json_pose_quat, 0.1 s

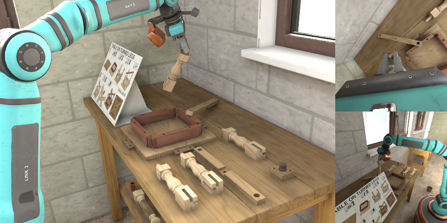R 701 428 307, 38 18 -91, -28 -91 -30, 14. Base. Camera 333 -767 570, 21 90 -39, 97 -25 -7
{"arm": {"position": [0.701, 0.428, 0.307], "rotation": [0.126, -0.962, 0.166, -0.175], "gripper": 0.014}, "base": [0.000, 0.000, 0.000]}

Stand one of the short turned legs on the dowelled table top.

{"arm": {"position": [0.698, 0.364, 0.307], "rotation": [0.096, -0.961, 0.084, -0.246], "gripper": 0.007}}
